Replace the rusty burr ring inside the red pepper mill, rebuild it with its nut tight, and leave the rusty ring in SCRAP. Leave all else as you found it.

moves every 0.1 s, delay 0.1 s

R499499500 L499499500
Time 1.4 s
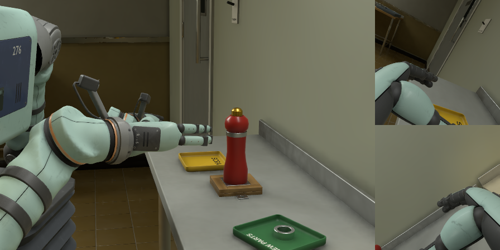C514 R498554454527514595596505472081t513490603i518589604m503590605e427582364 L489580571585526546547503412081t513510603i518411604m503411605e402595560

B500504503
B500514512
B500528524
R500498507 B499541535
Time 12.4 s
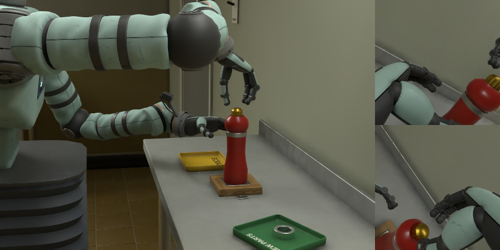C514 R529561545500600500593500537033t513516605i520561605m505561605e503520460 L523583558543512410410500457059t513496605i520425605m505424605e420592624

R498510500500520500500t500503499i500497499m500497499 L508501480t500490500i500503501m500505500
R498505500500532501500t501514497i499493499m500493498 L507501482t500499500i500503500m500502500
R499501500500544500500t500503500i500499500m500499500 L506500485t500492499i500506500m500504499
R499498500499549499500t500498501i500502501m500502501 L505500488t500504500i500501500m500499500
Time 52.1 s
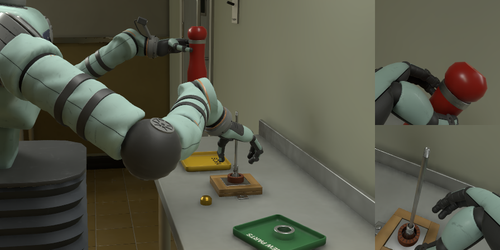C514 R529591537497588548600500507052t512507605i520571605m505572605e488559441 L507539627573512433433500426037t513486605i520436605m505437605e396572650

L499497498
hold
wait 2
Ri500501500m500499500
Rt500496500i498506500m500490497
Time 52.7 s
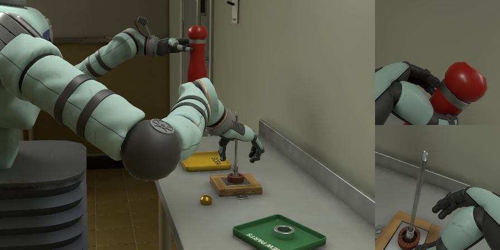C514 R530590537497588548600500507052t512507605i520571605m505572605e488560442 L507539627574512434433500426037t513486605i520436605m505437605e396572649

Rt501490500i496512500m499475484
Rt500485499i494515499m500470469
Rt500486498i494511498m500477467
Rm501489476
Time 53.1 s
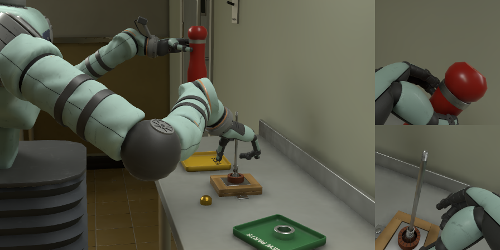C514 R530590537497588548600500507057t513495605i515586605m504543582e488560442 L507539627574512434433500426037t513486605i520436605m505437605e396572649

hold
Ri500501500m500498494
Rm500500496
hold
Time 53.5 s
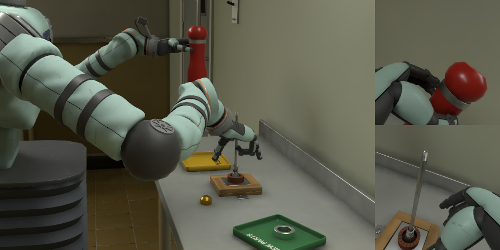C514 R530590537497588548600500507060t512489603i513589604m505536564e488560442 L507539627574512434433500426037t513486605i520436605m505437605e396572649

Rt500502501i500499500
R499506503t500511501i500494501
R498516509t500517501i500490501e500509510
R498522512i500489500e499512513
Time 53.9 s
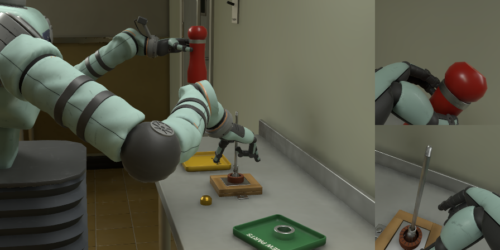C514 R530593538497588548600500507051t512496604i513583606m505536563e487561443 L507539627574512434433500426037t513486605i520436605m505437605e396572649

R498522513501501500500t500504500i500492499e498513514
R498518511t500502500i500502499e497511512
R498512507500500500500t501508500i500496500m500500499e498508509
R499506503t500503500i500497500m501500500
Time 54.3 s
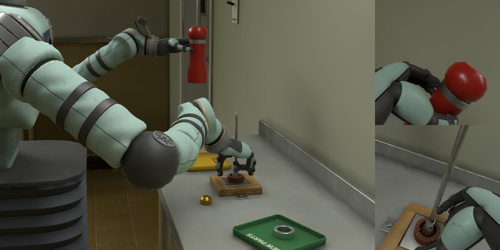C514 R529602543497587548600500506039t512505604i513576605m505536563e487566448 L507539627574512434433500426037t513486605i520436605m505437605e396572649

Rt500504500i500492500m500500499
Rt500498500i500499500m500500501
hold
hold
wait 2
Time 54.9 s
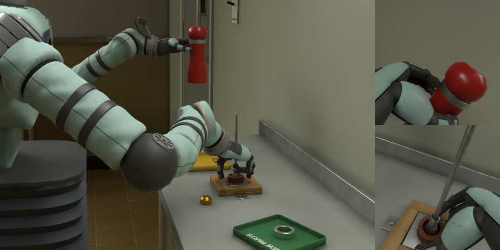C514 R529603544497588548600500506034t513507604i513572605m505536563e486567449 L507539627574512434433500426037t513486605i520436605m505437605e396572649

R500499498m500500499
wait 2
Ri500499500
Rt500505500i500495500
hold
Ri500495500
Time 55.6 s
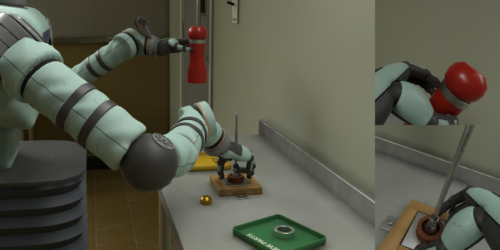C514 R529604544497588548600500506033t513508604i513570605m505536562e486567449 L507539627574512434433500426037t513486605i520436605m505437605e396572649

Rt500504500i500495500
Rt500504500i500495500
Rt500504500i500495500
Rt500504500i500495500
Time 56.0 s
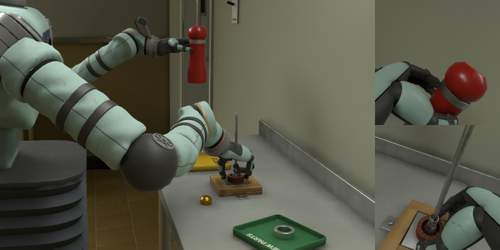C514 R529604544497588548600500506024t513514605i513564605m505536562e486567449 L507539627574512434433500426037t513486605i520436605m505437605e396572649

Rt499500500i500499500
Rt500505499i500495499
Rt501510498i501490498m500500498
Rt501514497i501486497m500500497
